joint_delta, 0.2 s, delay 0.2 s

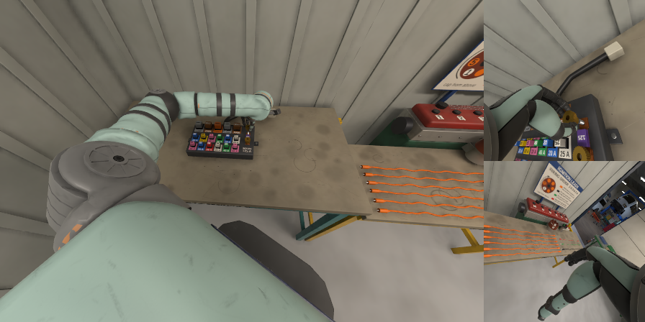R joints 37 137 -33 118 -91 60 -152, 356 -473 398, 0 0 -100, 91 -42 0, 81, tips 13 -10 103, 18 89 104, 3 90 105. L joints 53 56 -60 96 77 -117 148, 509 327 96, -1 0 -100, -49 -87 0, 19, tips 13 -22 104, 18 -54 105, 4 -53 105. Torso joints 361. Base. Camera 66 41 600, 45 33 -83, 57 -82 -2

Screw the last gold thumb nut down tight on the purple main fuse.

R500499500499500500500500 L499496499496492506498485t501490498i499505498m500506498 B500500500
